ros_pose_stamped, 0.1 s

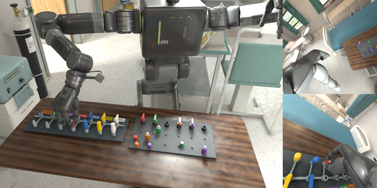R 419 -436 922, 0 1 -100, 82 -57 -1, 7, tips 15 34 124, 24 56 126, 6 57 125, -10 40 64, -21 39 58. L 352 268 1226, 0 0 -100, -100 0 0, 96, tips 15 12 123, 21 -106 124, 4 -106 125, -13 -107 122, -28 -104 102. Base. Camera 1052 -239 1476, -82 8 -57, 9 100 0
right_pose: {position: {x: 0.4187, y: -0.4362, z: 0.9221}, orientation: {x: -0.887, y: -0.461, z: 0.000, w: 0.004}}
right_gripper: {position: 0.0074}
right_thumb: {thumb_x: 0.0147, thumb_y: 0.0341, thumb_z: 0.1244}
right_index: {index_x: 0.0239, index_y: 0.0558, index_z: 0.1261}
right_middle: {middle_x: 0.0059, middle_y: 0.0571, middle_z: 0.1251}
right_ring: {ring_x: -0.0103, ring_y: 0.0400, ring_z: 0.0640}
right_little: {little_x: -0.0213, little_y: 0.0393, little_z: 0.0577}
left_pose: {position: {x: 0.3524, y: 0.2678, z: 1.2261}, orientation: {x: -0.708, y: 0.707, z: 0.001, w: 0.000}}
left_gripper: {position: 0.0960}
left_thumb: {thumb_x: 0.0150, thumb_y: 0.0120, thumb_z: 0.1231}
left_index: {index_x: 0.0211, index_y: -0.1057, index_z: 0.1242}
left_middle: {middle_x: 0.0040, middle_y: -0.1062, middle_z: 0.1253}
left_ring: {ring_x: -0.0125, ring_y: -0.1069, ring_z: 0.1215}
left_little: {little_x: -0.0281, little_y: -0.1044, little_z: 0.1022}
base: {forward: 0.0000, left: 0.0000, turn_left: 0.000}

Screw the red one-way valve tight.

right_pose: {position: {x: 0.4191, y: -0.4369, z: 0.9217}, orientation: {x: -0.979, y: -0.203, z: 0.001, w: 0.000}}
right_gripper: {position: 0.0000}
right_thumb: {thumb_x: 0.0174, thumb_y: 0.0537, thumb_z: 0.1166}
right_index: {index_x: 0.0210, index_y: 0.0434, index_z: 0.1212}
right_middle: {middle_x: 0.0054, middle_y: 0.0478, middle_z: 0.1207}
right_ring: {ring_x: -0.0103, ring_y: 0.0400, ring_z: 0.0611}
right_little: {little_x: -0.0206, little_y: 0.0393, little_z: 0.0564}
left_pose: {position: {x: 0.3525, y: 0.2679, z: 1.2261}, orientation: {x: -0.708, y: 0.707, z: 0.001, w: 0.000}}
base: {forward: -0.0001, left: 0.0000, turn_left: -0.001}
